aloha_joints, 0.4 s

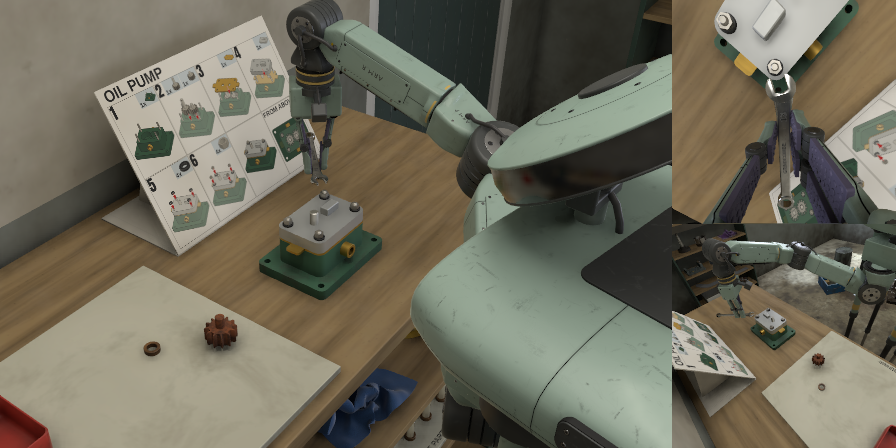R joints 55 109 -77 65 -77 109 -129, 784 -201 124, 0 0 -100, 59 81 0, 14. Torso joints 580. Base. Camera -154 598 848, 61 -55 -57, -67 -75 1
[0.953, 1.908, -1.352, 1.135, -1.338, 1.903, -2.255, 0.12, 0.580, 0.000, 0.000, 0.000]

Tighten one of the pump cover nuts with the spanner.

[0.967, 1.889, -1.359, 1.170, -1.350, 1.880, -2.251, 0.00, 0.581, 0.000, 0.000, 0.000]
